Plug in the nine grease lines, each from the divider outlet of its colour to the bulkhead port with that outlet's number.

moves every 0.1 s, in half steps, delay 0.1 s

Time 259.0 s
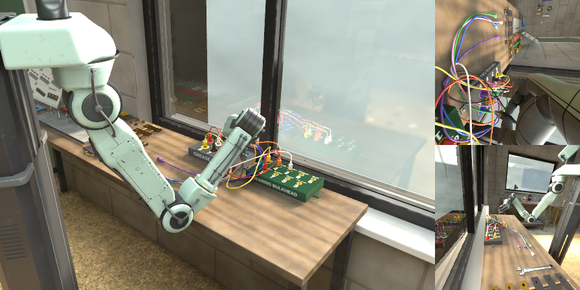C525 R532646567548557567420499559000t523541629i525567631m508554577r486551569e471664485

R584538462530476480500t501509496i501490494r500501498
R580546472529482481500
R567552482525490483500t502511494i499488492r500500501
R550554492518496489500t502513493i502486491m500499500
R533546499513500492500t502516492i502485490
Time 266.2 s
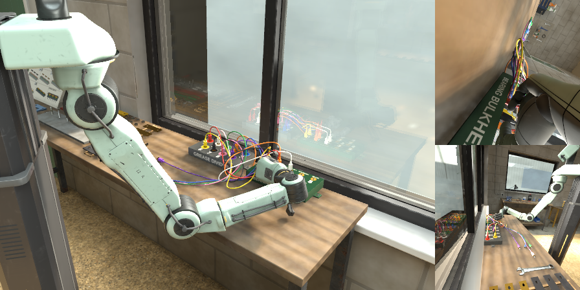C525 R557671560543525587411498545013t522533629i523578631m508554583r486549574e478662477

Rt500501500m500499505
R500500497
R496498492
R490496480
R481486469496498502500
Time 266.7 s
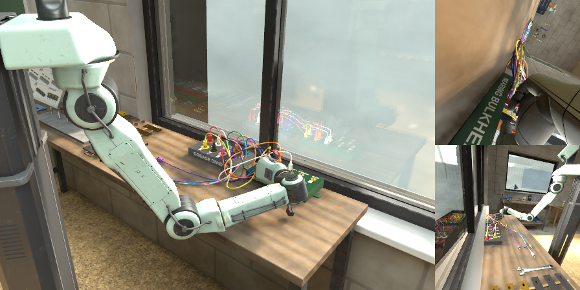C525 R556671559543525587411498545011t522535629i524578631m508552589r486549579e477663476

R471472459494498505500
R462456460487500508500
R450438474479500512500
R443428490473504517500
R435436512469514519500
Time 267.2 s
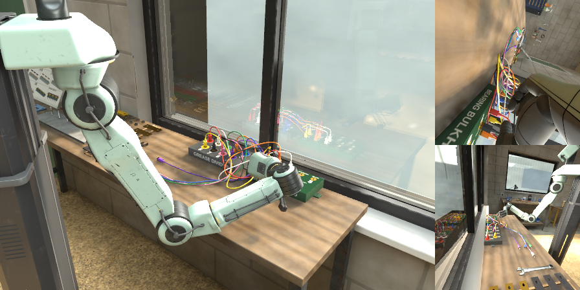C525 R547662550541536584411497545011t522535629i524578631m508552589r486549579e473665473

R429446530469520519500
R421460544468528521500
R417474553469534522500
R414486557471538523500
R417494553475540524500
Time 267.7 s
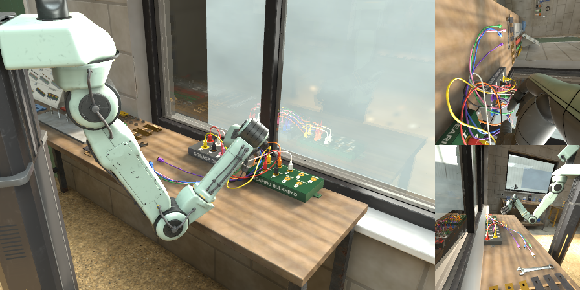C525 R527650557547566558424498565011t522535629i524578631m508552589r486549579e467666481

R420500553477542525500
R421506554478544526500
R418508554479546529500
R417512553481546533500
R414516554484550535500
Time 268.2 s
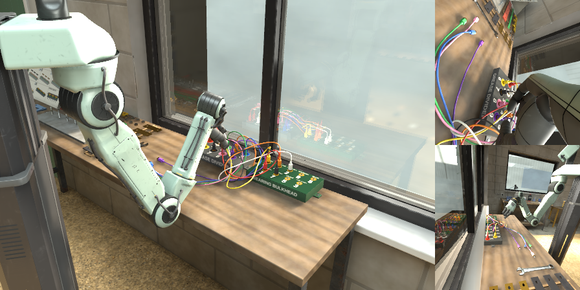C525 R504651571544587520457501590011t522535629i524578631m508552589r486549579e460666495

R414518554487552538500
R414522551492552541500
R413524548494554542500
R415528545498554543500
R417534543504552542500
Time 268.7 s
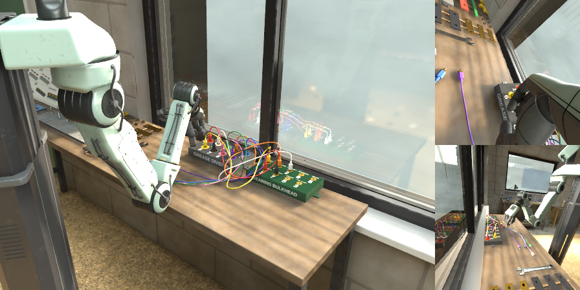C525 R479658584512599493505506600011t522535629i524578631m508552589r486549579e451663506

R420544538508552543500
R424550534511552543500
R438554524513544537500
R454552516514532528500
R471546506513522519500
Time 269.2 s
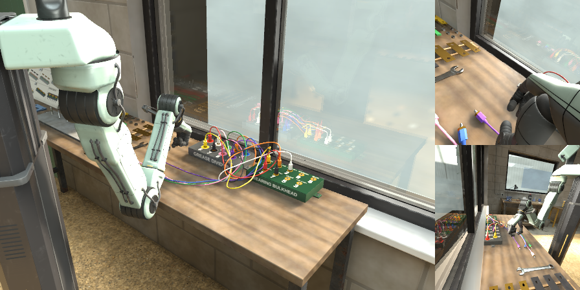C525 R456670594472596504547510588011t522535629i524578631m508552589r486549579e442667500

R483538500508514513500
R494522498504506508500
hold
hold
R500498500
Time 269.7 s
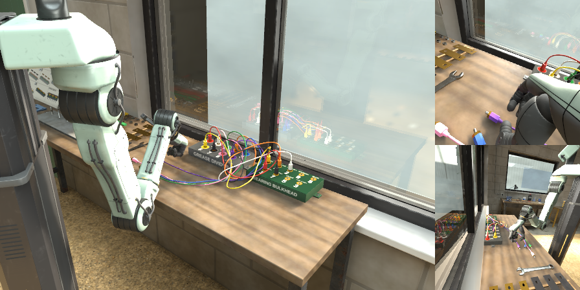C525 R451678596462592513556511582011t522535629i524578631m508552589r486549579e439670491

R499500502
R492504504501500498500
R486508509
R481516513
R478520514500498500500
R483522510
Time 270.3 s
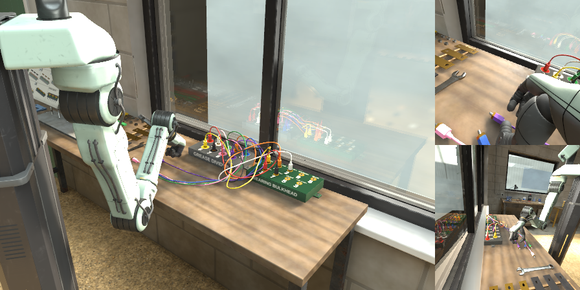C525 R449679598463592514556510582011t522535629i524578631m508552589r486549579e438670491

R491522506
R496518502
R499512502
R500506500
hold
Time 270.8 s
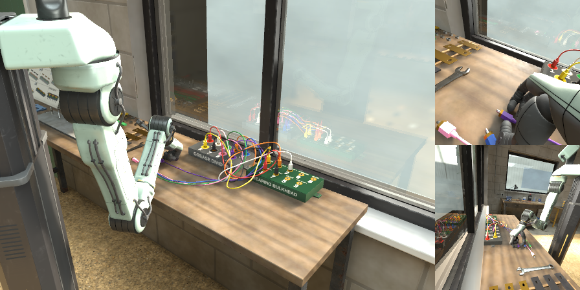C525 R446684599463592513555510583011t522535629i524578631m508552589r486549579e437671490

hold
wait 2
Rt500503500i500497500
Rt500504500i500495500
Rt500504500i500495500
Rt500503500i501495500
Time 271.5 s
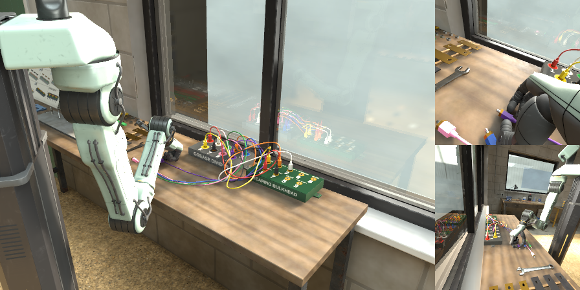C525 R446685599463592513555510583007t522538629i524574631m508552589r486549579e437671490

Ri501495500
Rt500502500i501495500
Rt500498499i500499499
Rt500501498i500498498m500500498r500500499
Rm500500497r500500497
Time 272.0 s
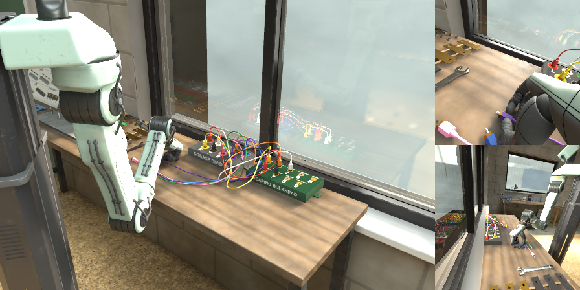C525 R446685599463592513555510583003t522539629i525570631m508552589r486549579e437671490

R500496500t500504499i500496499m500500496r500500496
R500490500m500500496
R500486500r500501497
R500480500t501504499i501496499m500500497r500501497
R499472502m500500496r500500497
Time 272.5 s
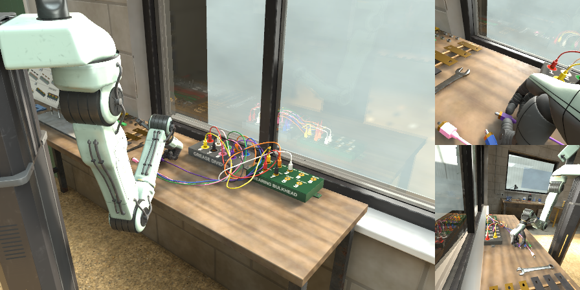C525 R446683599463592513555510583002t522540628i524568630m508552584r486549574e437671490

R500474500r500501497
Rm500500497r500501497
R500498500m500501498
hold
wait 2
R506480502502488494500t500504498i500496498
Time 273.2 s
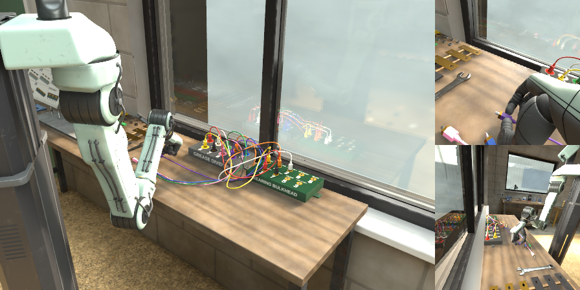C525 R446679599463592513555510583002t523540629i525568631m508553579r486550570e438670493

R516460502503476490500t501507497i501493496
R535448493500468483500t501509496i502491495m500500499r500501499
R552444483498462476500i502491495m500500498r500501498
R571442470495458469500t501510496i502490495
R585444461494456464500t501512495i502488494m500500498
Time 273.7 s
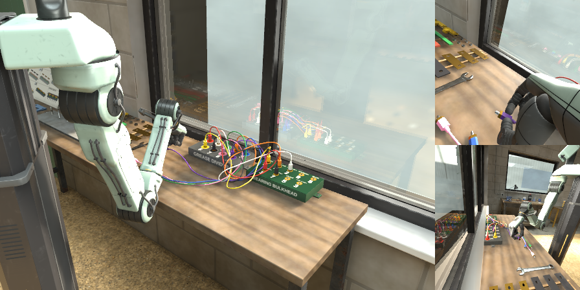C525 R453668597473596506536504593001t523540629i525567631m508554578r486551569e442667500

R595446455495458462500t501513494i502487493
R596452453497460460500t501513494
R598458453501462458500t501514493i501486491m500500501
R601462452502462460500r500500501
R602468451504462461500t502515492i502485490
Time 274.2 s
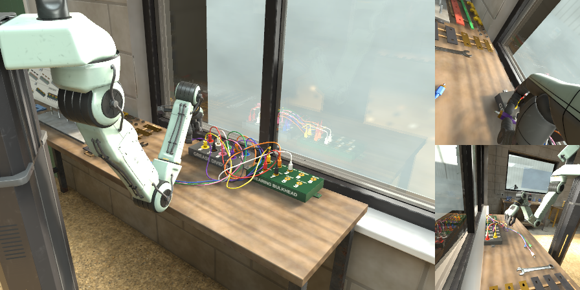C525 R480655585509600501497500600000t523541629i526567631m508553576r486551568e454663506

R604470452507464460500
R606474453511464461500t502516492i502484490
R607478454513464462500t502515493i503485491m500500499r500500499
R611482457514464463500t501511495i502488493r500500498
R612486458517464463500i502489493m500501498
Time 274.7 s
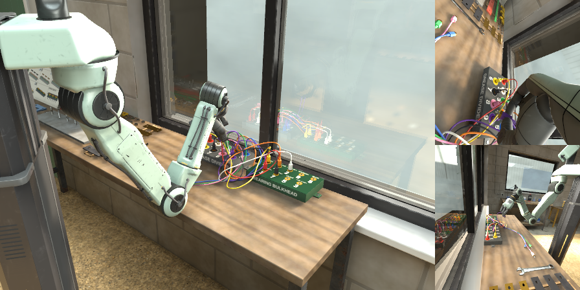C525 R511646573541589518463498593000t523541629i524567631m508554577r486551569e466662499

R614492459520464465500i502488493
R615498460522464466500t501509496i502490494
R616504463524466468500
R613510466527468470500
R603518474527472473500
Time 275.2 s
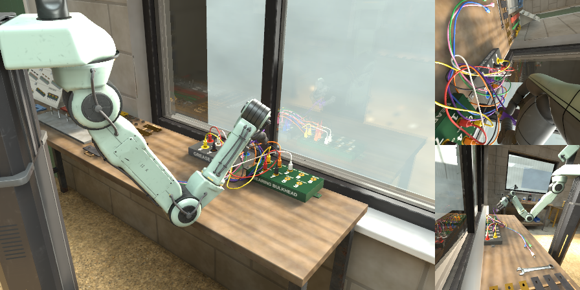C525 R543644563555566551433499574001t522541629i524567631m508554575r486551567e478660487

R592526478525476476500
R585532482522478479500t501511495i502489493
R573538488520482482500t501510496i502490494
R565542493519488484500
R557546497517490487500t502512494i503487492
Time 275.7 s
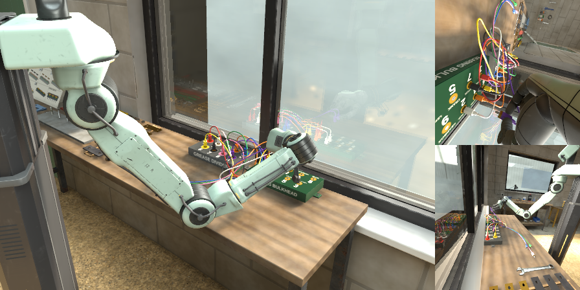C525 R566649559551542575418499557001t522541629i524567631m508554575r486551567e489655480

R546550501515494489500t502514493i503485491
R535546503511498491500t502516492i503484489
R520536502506500495500t502518490i502482487
R510520503502500497500t503520489i503481486
R503508502501500498500t503519490i504482487
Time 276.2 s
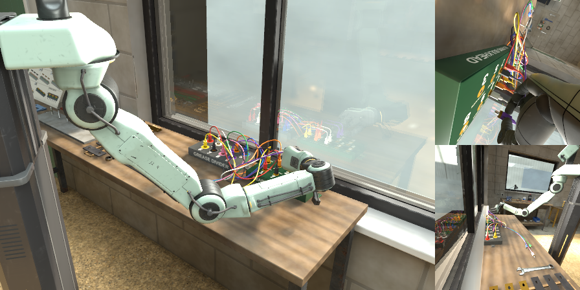C525 R580661559549525584414499551001t522541629i525567631m508554575r486551567e495651479

Rt502514493i503486491r500501499
Rt501510495i502490493m500500499
Rt501509496i502490494
R498508499498500499500
R497520500497500498500m500500501r500500501
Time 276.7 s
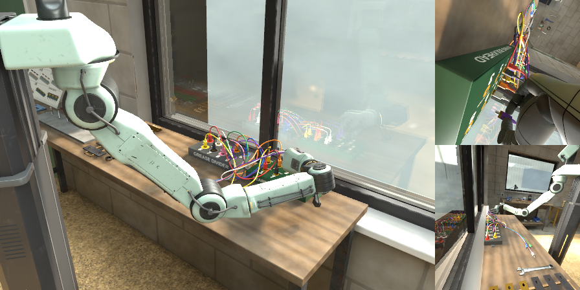C525 R580662560549524584414500551001t522541629i524567631m508554574r486552566e496650479

R497526500
R500524500497500500500
R500520500
R500514500
R500512500
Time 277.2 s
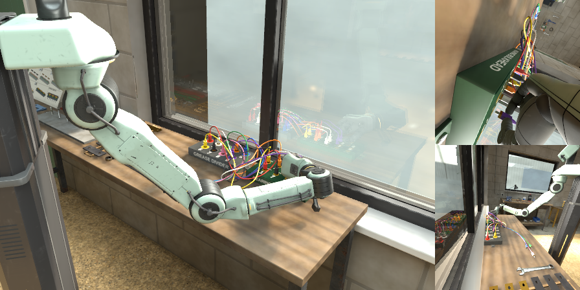C525 R580668560549525583414502551001t522541629i524567631m508555575r486552567e495651479

R500512500
R500512500t502511495i503488492
Rt503513494i503486491
Rt503515493i503484490
Rt504517491i502482488
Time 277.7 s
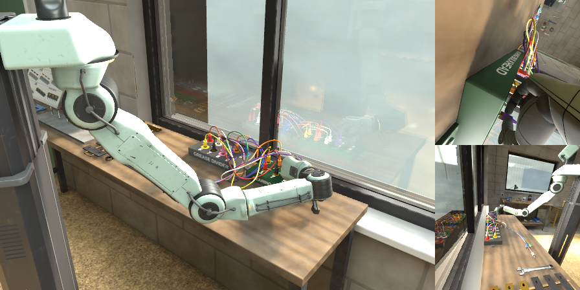C525 R579670560549525583414502551001t521541629i527567631m508555575r486552567e495651479

Rt505519490i503481487
Rt505520489i504480486
hold
Rt506525485i506476482r500499500
R500506500t507531480i507472476
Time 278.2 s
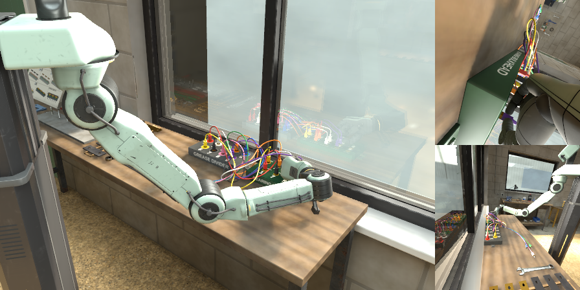C525 R580670559549526583414502551001t521541629i525567631m508555575r486552567e495651479

R501508498
R503510500t507532479i507470475
R502512501
R503516500
R503520500
